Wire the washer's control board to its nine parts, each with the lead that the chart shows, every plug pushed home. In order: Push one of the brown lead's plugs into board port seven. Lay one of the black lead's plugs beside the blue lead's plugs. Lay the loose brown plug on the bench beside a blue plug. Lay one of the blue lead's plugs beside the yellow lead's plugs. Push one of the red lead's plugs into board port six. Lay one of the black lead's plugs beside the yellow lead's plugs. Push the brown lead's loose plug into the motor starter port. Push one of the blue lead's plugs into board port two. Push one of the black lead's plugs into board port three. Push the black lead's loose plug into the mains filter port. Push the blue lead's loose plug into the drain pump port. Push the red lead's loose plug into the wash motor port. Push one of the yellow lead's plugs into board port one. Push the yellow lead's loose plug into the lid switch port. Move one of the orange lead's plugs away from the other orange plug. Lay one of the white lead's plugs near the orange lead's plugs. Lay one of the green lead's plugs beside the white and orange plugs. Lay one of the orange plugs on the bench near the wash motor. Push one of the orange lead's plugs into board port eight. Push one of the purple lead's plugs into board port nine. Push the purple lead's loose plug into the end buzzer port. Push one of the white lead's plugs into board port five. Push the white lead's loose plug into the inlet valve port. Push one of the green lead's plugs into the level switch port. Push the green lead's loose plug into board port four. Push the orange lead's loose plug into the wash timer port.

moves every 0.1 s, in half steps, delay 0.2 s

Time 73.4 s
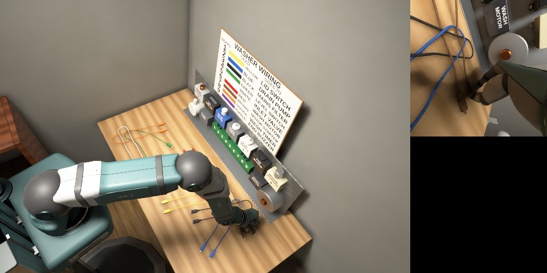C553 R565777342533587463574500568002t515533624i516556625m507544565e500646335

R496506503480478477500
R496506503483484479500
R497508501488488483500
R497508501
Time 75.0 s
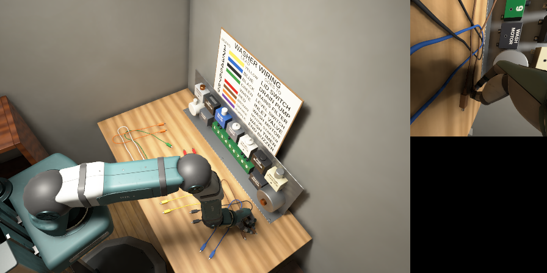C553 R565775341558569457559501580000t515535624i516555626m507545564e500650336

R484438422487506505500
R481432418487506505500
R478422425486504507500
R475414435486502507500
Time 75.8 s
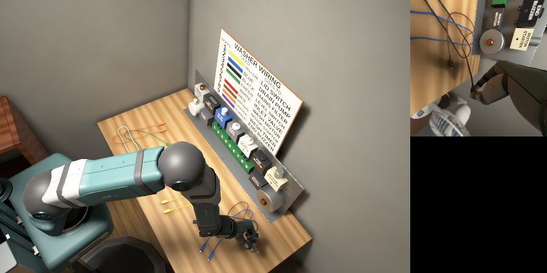C553 R556746317552564443561518577000t515535624i516556626m507545563e493621323

R466398482485490508500
R463404498485486508500
R461428535484476510500
R461460570484468510500
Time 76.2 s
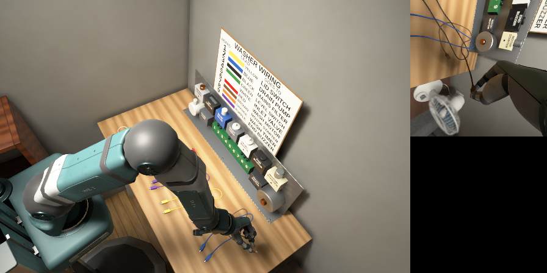C553 R549724312552561440555530578000t515535624i516556626m507545563e480600321

R466492592485464508500
R472512602489464506500
R475520605489464504500
R474522607489464504500
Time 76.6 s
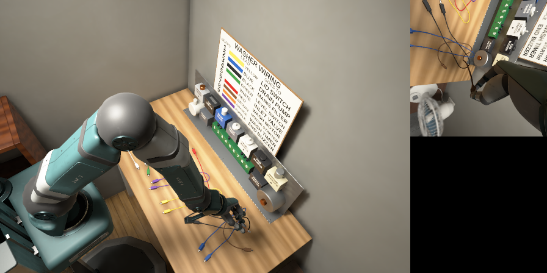C553 R542718327561558446535542584000t515535624i516556626m507545563e470590326

R473522609489464504500
R473524609489464504500
R475524610489464504500
R475522610490464502500
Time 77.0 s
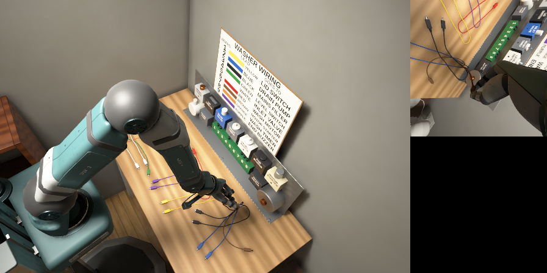C553 R536723352573556461508550586000t515535624i516556626m507545563e471593340

R476526608490464502500
R478530607490464502500
R484536605488466503500
R488542605488466503500
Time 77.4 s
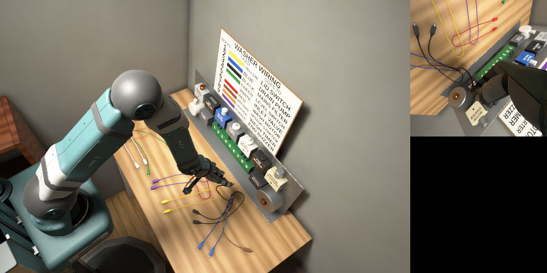C553 R533728374580554476486557581000t515535624i516556626m507545563e471598351

R495546604488466501500
R502550600487468499500
R508556592489472499500
R514558584491476500500
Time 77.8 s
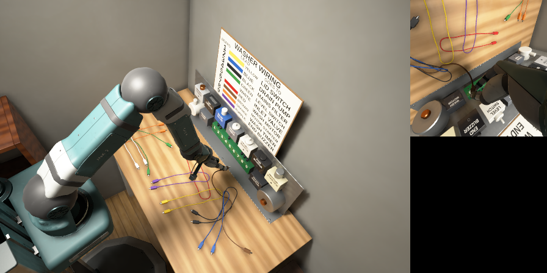C553 R532736392584554489469563571000t515535624i516556626m507545563e472605360

R520558569493484501500
R526558557496490500500
R531558541
R534556531
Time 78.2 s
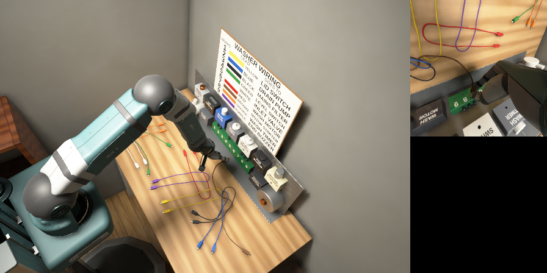C553 R536749408585553498459568561000t515535624i516556626m507545563e475618370

R527546522500500500500
R520536514
R511528510
R508526506
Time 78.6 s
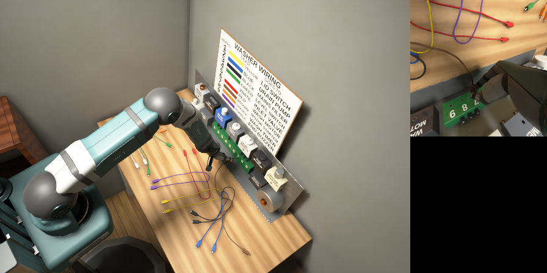C553 R543759414585553498458568560000t514535624i516556626m507545563e479632374

R505516504
hold
hold
hold
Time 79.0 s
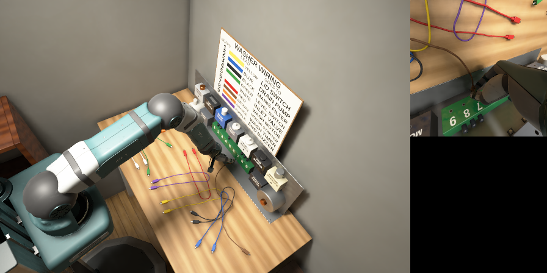C553 R545764416585553498458568560000t514535624i516556626m507545563e480637375

hold
hold
hold
Rt505525490
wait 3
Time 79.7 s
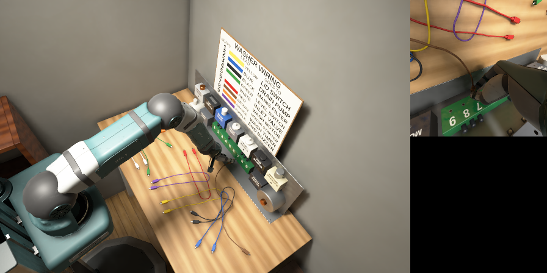C553 R544764416585553498458568560000t515535624i516556626m507545563e480637375

R502500501499500502500
R506498501
R508498502497500501500
R507500503
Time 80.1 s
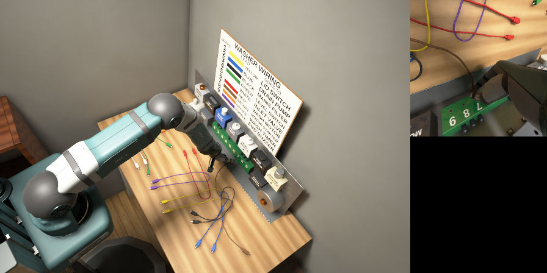C553 R545764416584554498458568560000t515535624i516556626m507545563e480638375

R506500505
R507500503
R507498503
R511498505
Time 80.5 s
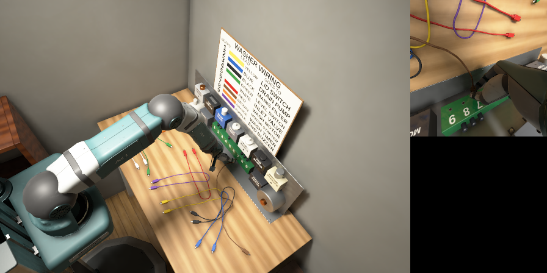C553 R546764416584554498458568559000t515535624i516556626m507545563e480638375

R513498506
R514498507
R518498509
R521498508
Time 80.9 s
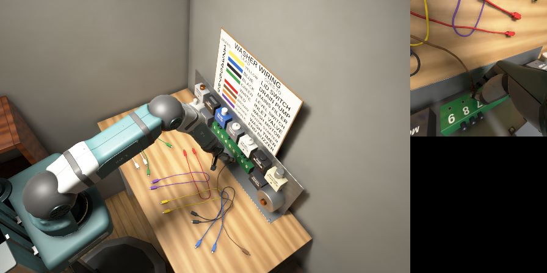C553 R547764417584554498457568559000t515535624i516556626m507545563e481639375

R521498508
R522498510
R517498506
hold
